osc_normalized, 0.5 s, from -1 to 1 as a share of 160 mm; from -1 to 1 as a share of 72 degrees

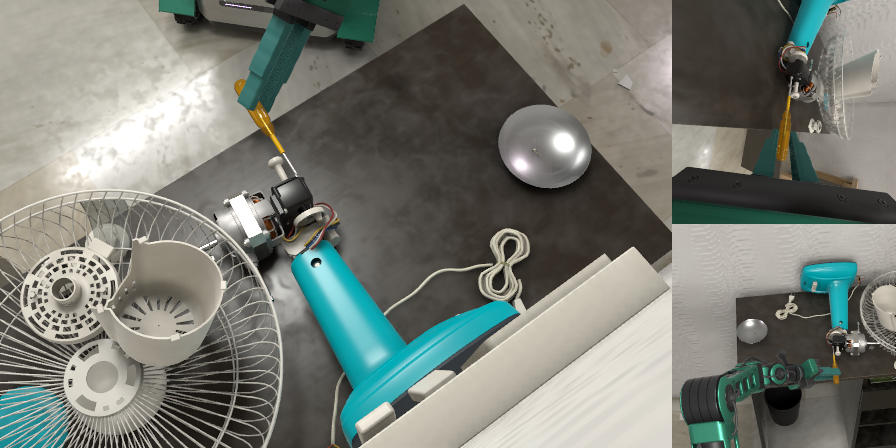R 947 184 54, 75 -33 -57, 40 -46 79, 20. Camera 1404 372 901, -34 -6 -94, -17 98 0

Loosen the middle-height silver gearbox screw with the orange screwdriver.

[-0.003, 0.008, -0.015, -0.320, -0.267, 0.010, 1.00]
